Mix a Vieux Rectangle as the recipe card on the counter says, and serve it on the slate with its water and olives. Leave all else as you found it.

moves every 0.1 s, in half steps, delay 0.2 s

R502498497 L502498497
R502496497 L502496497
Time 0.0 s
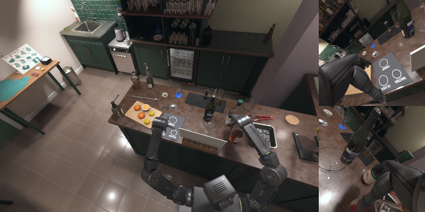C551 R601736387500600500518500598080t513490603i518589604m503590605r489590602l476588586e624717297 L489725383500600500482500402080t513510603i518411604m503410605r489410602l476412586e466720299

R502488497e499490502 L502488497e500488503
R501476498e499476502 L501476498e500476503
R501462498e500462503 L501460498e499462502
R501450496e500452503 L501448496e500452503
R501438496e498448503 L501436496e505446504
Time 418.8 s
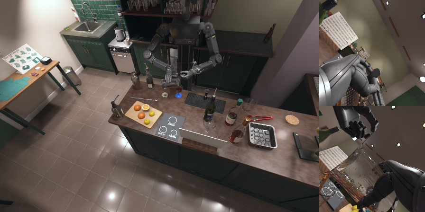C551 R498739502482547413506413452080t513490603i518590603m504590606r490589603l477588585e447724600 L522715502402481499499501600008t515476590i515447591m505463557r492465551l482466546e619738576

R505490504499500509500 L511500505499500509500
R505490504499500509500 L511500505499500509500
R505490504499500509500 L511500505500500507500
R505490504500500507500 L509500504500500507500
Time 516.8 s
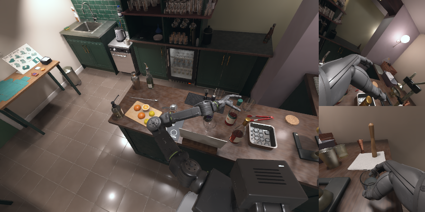C551 R739772305535567565588500452039t513514605i520564605m505566605r492534554l482533549e655730230 L594673381594521472470503405079t513507604i520415605m505415605r492466555l482467550e475687358

Rr500500498
Rt501512498r500500498l500500498
Rr500500498l500500498
hold
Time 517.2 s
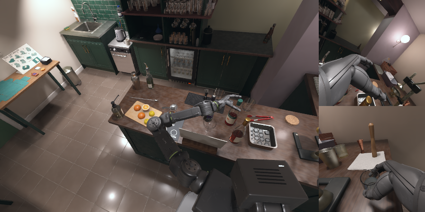C551 R739772305535567565588500452038t512514604i520563605m505566605r492534552l482533546e655730230 L594673381594521472470503405079t513507604i520415605m505415605r492466555l482467550e475687358

R500494497i500494499r500500498l500501498
R500486497
R498470496
R492452494r500501498l500501499e512486479
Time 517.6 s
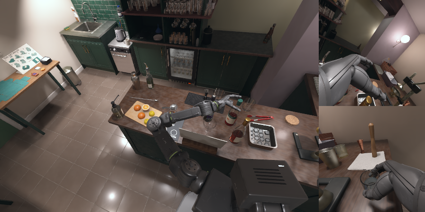C551 R739772305535567565588500452038t512514604i520563605m505566605r492534550l482534544e656730230 L594673381594521472470503405079t513507604i520415605m505415605r492466555l482467550e475687358

R483438483e515482459
R466428465500496500500e512478432
R450426449500494500500e509472410
R439424438500490500500e508462394
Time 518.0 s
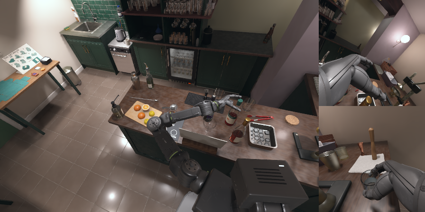C551 R737764304535567565588500452038t512514604i520563605m505566605r492534548l482535543e657727223 L594673381594521471470503405079t513507604i520415605m505415605r492466555l482467550e475687358

R432424433500488500500m500493498r500501499e508450390
R432422431500486500500e508434390
R433420432500484500500e509414393
R435420433500482500500e511386397
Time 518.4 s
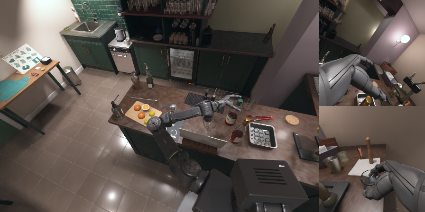C551 R728752294532567567590500457037t512514604i520563605m505566605r492535547l482535543e658720205 L594673381594521471470503405079t513507604i520415605m505415605r492466555l482467550e475687358

R437426437500480500500e509366405
R438440445500480500500e499380420
R441452452500482500500e478436432
R438464450499482502500
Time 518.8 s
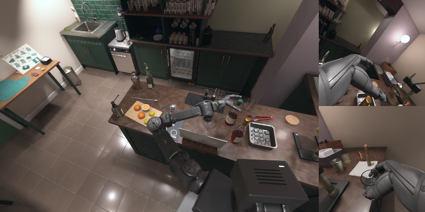C551 R717739283526567570594500465037t512514604i520563605m505566605r492535547l482535543e659700188 L594673381594521471470503405079t513507604i520415605m505415605r492466555l482467550e475687358

R431474435500486500500
R431484425500490500500e404552425
R434492425501494498500e405542433
R446498438e422530451
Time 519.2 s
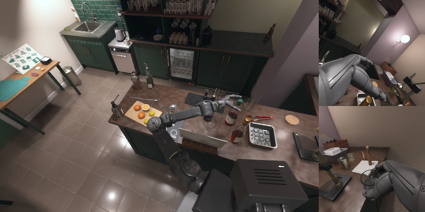C551 R706734275518567572597501475037t512514604i520563605m505566605r492535547l482535543e648704176 L594673381594521471470503405079t513507604i520415605m505415605r492466555l482467550e475687358

R462502457e441526469
R476502475e462522485
Rt502512498i499494499r499501500e480512493
R495500494
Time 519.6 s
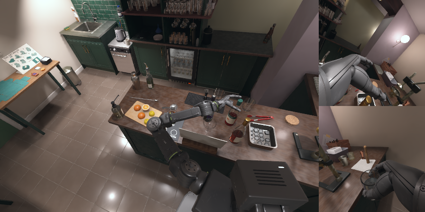C551 R697734265517567572597500477037t512514604i520563605m505566605r492535547l482535543e636709170 L594673380594521471470503405079t513507604i520415605m505415605r492466555l482467550e475687358

hold
hold
hold
hold
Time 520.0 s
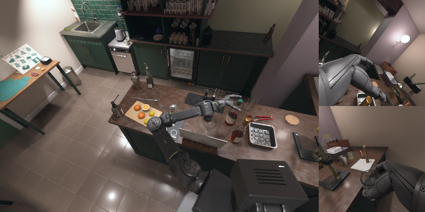C551 R697734265517567572597500476038t513514604i520563605m505566605r491536547l482535543e635709169 L594673381594521471470503405079t513507604i520415605m505415605r492466555l482467550e475687358

hold
hold
R498500499
hold
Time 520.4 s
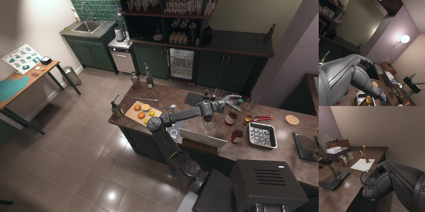C551 R697734264517567572597500476038t513514604i520563605m505566605r491536547l482535543e635709169 L594673381594521472470503405079t513507604i520415605m505415605r492466555l482467550e475687358

hold
hold
hold
B499503501
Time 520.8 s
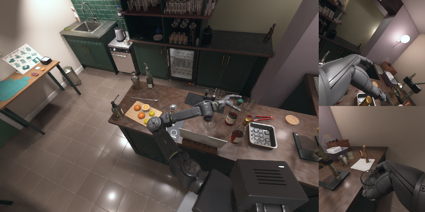C551 R697734265517567572597500476038t513514604i520563605m505566605r491536547l482535543e635709169 L594673381594521472470503405079t513507604i520415605m505415605r492466555l482467550e475687358

B497508502
B495514502
B493520503
B491525505
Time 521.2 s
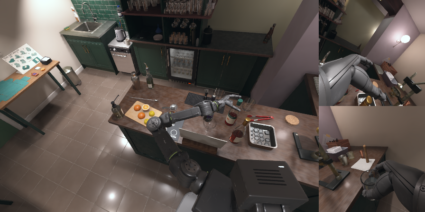C551 R695735265517567572597501477038t513514604i520563605m505566605r491536547l482535543e632709170 L593673381594521472471503404079t513507604i520415605m505415605r492466555l482467550e472687359

R492496501 B489530506
B488536507
B486541508
B484545509
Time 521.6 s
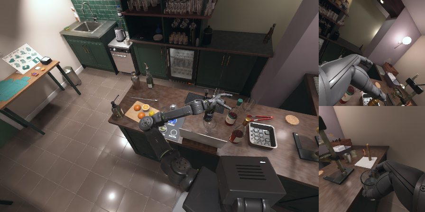C551 R683734271516567573598500478038t513514604i520563605m505566605r491536547l482535543e621710176 L578673386594521473472503404079t513507604i520415605m505415605r492466555l482467550e457687361

B483549509
B481553510
B480557511
B478560512
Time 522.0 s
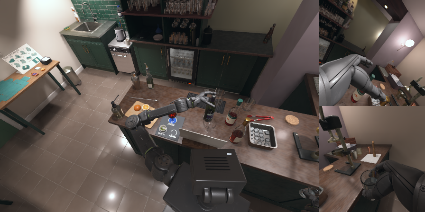C551 R662735281514567573598500481038t513514604i520563605m505566605r491536547l482535543e602710184 L555673392595521476475503403079t513507604i520415605m505415605r492466555l482467550e433687365

B478563512
B477565513
B476567513
B475569513
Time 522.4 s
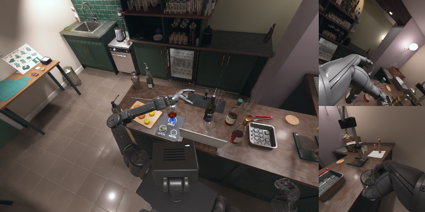C551 R634735293512567573599500484038t513514604i520563605m505566605r491536547l482535543e577710194 L523673401596521479478503403079t513507604i520415605m505415605r492466555l482467550e402687369

B475570514
B475570514
B475569514
B475569513
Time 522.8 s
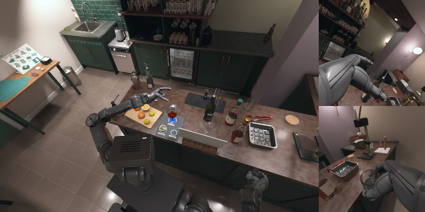C551 R602734306509567574599500488038t513514604i520563605m505566605r491536547l482535543e549710205 L486673408596521483482503402079t513507604i520415605m505415605r492466555l482467550e366687372

B476568513
B476567513
B477565513
B478562512
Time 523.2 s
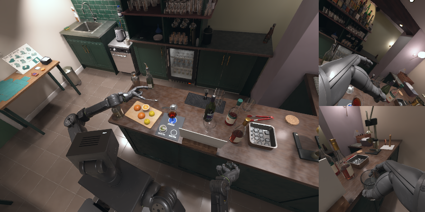C551 R569734316506567574600500492038t513514604i520563605m505566605r491536547l482535543e521710214 L450673415597521487486503401079t513507604i520415605m505415605r492466555l482467550e332687374

B479559511
B480556511
B481553510
B483549510
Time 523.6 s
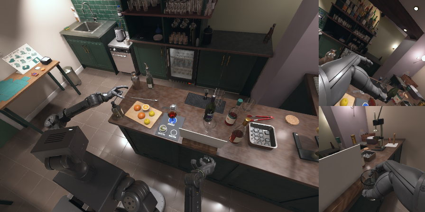C551 R540734325503567574600500496038t513514604i520563605m505566605r491536547l482535543e496710220 L416673419597521490489503401079t513507604i520415605m505415605r492466555l482467550e301687374

B484545509
B486540508
B488535506
Rt500512498 B490529505
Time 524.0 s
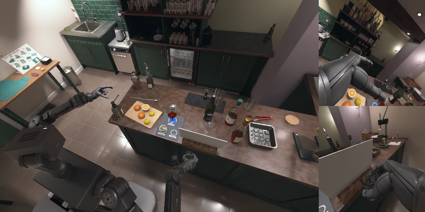C551 R517734331501567574600500499038t513514604i520563605m505566605r491536547l482535543e477710225 L391673422598521493492503400079t513507604i520415605m505415605r492466555l482467550e278687373

B491524505
B493519504
B496513503
R502498497500498500500 B498507501
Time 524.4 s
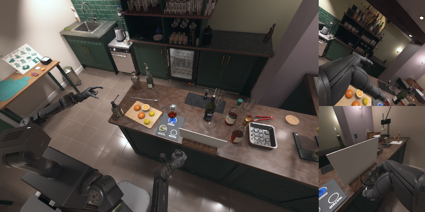C551 R503734335500567574600500500038t512514604i520563605m505566605r491536547l482535543e466710227 L376673423598521495494503400079t513507604i520415605m505415605r492466555l482467550e265687373

hold
hold
R502500497500500500500
hold
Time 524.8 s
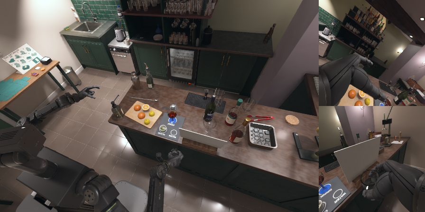C551 R500734335499567574600500501038t512514604i520563605m505566605r491536547l482535543e464709228 L373673423598521495494503400079t513507604i520415605m505415605r492466555l482467550e263687373

R495498496
hold
hold
hold
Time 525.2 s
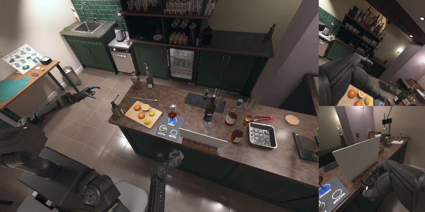C551 R501734335499567574600500501038t512514604i520563605m505566605r491536547l482535543e464709228 L373673423598521495494503400079t513507604i520415605m505415605r492466555l482467550e263687373

hold
R498504506500502500500
R495510514
R489520532500506500500t502512498
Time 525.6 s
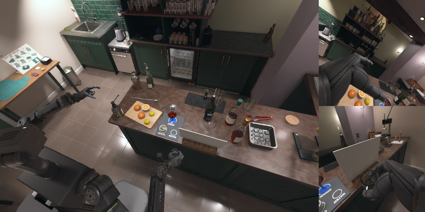C551 R501735335499567574600500501038t512514604i520563605m505566605r491536547l482535543e464710228 L373673423598521495494503400079t513507604i520415605m505415605r492466555l482467550e263687373

R484532553500508500500
R476544574500508500500
R473552589500508500500
R469554596500506500500
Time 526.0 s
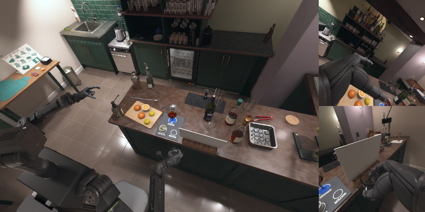C551 R499739341502567574600500498038t513514604i520563605m505566605r491536547l482535543e469712236 L373673423598521495494503400079t513507604i520415605m505415605r492466555l482467550e263687373

R466552601500506500500
R466546609500506500500
R468542613500508500500
R479536618500514500500
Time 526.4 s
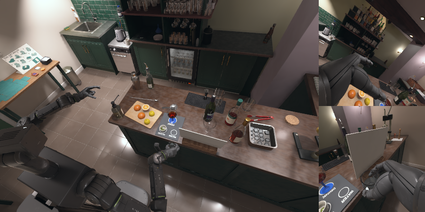C551 R495748358505567574600500493038t513514604i520563605m505566605r491536547l482535543e472724254 L373673423598521495494503400079t513507604i520415605m505415605r492466555l482467550e263687373

R492532620502522501500e452570648
R508528622502532501500e449552658
R521524617502538501500
R531522604500540500500
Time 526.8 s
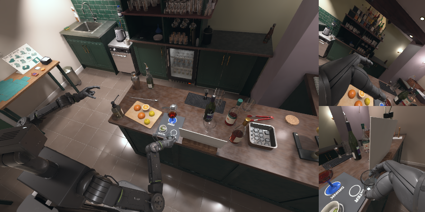C551 R493755378512567573599500483038t513514604i520563605m505566605r491536547l482535543e464737278 L373673423598521495494503400079t513507604i520415605m505415605r492466555l482467550e263687373

R531524587500538500500
R523532556500530500500
R514542532
R506542512499508502500
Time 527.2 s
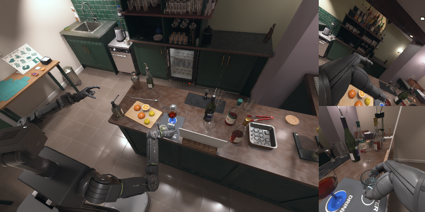C551 R499759395528567569593500462038t513514604i520563605m505566605r491536547l482535543e457738300 L373673424598521495494503400079t513507604i520415605m505415605r492466555l482467550e263687373

R502536501
hold
R500510497
hold
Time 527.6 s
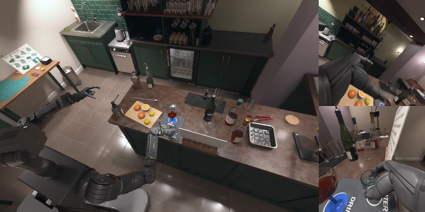C551 R501766398532567567590500457038t513514604i520563605m505566605r491536547l482535543e454739304 L373673423598521495494503400079t513507604i520415605m505415605r492466555l482467550e263687372

hold
hold
hold
hold
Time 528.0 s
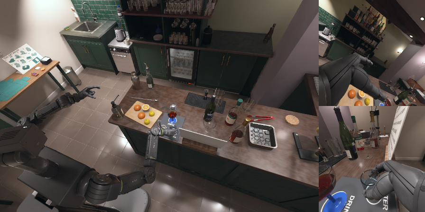C551 R501767398532568567590500457038t513514604i520563605m505566605r491536547l482535543e454739304 L373673423598521495494503400079t513507604i520415605m505415605r492466555l482467550e263687373

R501498496
hold
hold
R501498496502502501500
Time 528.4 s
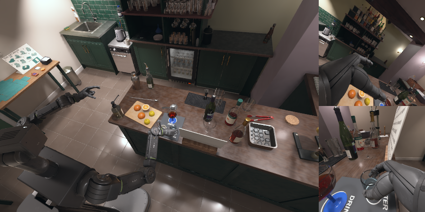C551 R501767398532568567590500457038t513514604i520563605m505566605r491536547l482535543e454739304 L373673423598521495494503400079t513507604i520415605m505415605r492466555l482467550e263687373

R501502498502504504500
R500506500504508505500
R499510502504508508500
R499512502504508508500
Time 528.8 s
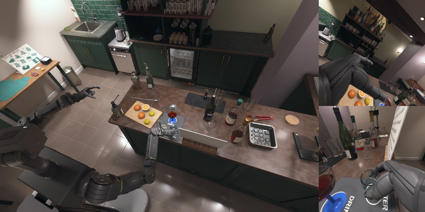C551 R501767398532568567590502456038t513514604i520563605m505566605r491536547l482535543e453739304 L373673423598521495494503400079t513507604i520415605m505415605r492466555l482467550e263687373

R500512500
R500512500502504504500
R501510498
R500510497
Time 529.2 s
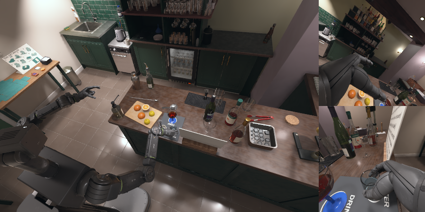C551 R501769398532568567588506452038t513514604i520563605m505566605r491536547l482535543e452739306 L373673423598521495494503400079t513507604i520415605m505415605r492466555l482467550e263687373

R500498497
hold
Rt499513498
hold
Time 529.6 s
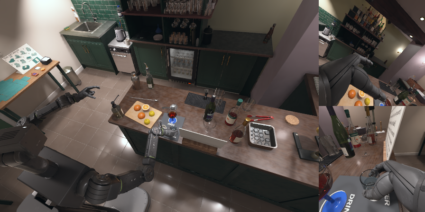C551 R501770398532567567587506452038t514514604i520562605m506565605r491536547l482535543e452739306 L373673423598521495494503400079t513507604i520415605m505415605r492466555l482467550e263687373

hold
hold
Rt500512498i499495499
Rt500506500i500498500m500497500
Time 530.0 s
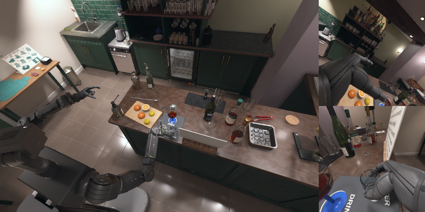C551 R501770399532568567587507452037t513514604i520562605m506565605r491536547l482535543e452739306 L373673423598521495494503400079t513507604i520415605m505415605r492466555l482467550e263687373

Rt501500500i501500500m500500501
Rt500499500i500501500m500501500
Rt500499500i500502500m500502500
Rt500498500i499503500m500502499
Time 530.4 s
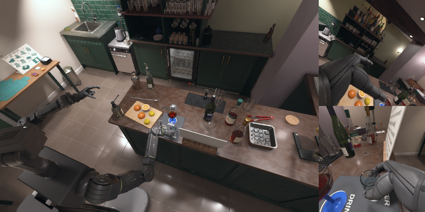C551 R501770399532567567587507452040t513512605i520563605m506566606r491536547l482535543e452739306 L373673423598521495494503400079t513507604i520415605m505415605r492466555l482467550e263687373

Rt500497500i500504500m500503500
Rt500491500i500510500m500509500r500500501l500500502
Rt500485499i500514500m500513500r500498505l500498504
Rt500488500i500513500r500499504l500499503
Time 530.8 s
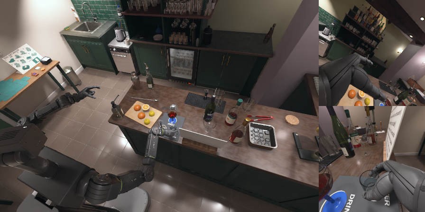C551 R501770399532567567587507452046t513509605i520567605m506569605r491536547l482535543e452739306 L373673423598521495494503400079t513507604i520415605m505415605r492466555l482467550e263687373

Rt500494500r500499506l501498504
Rr500499504l501499503
hold
R497492490
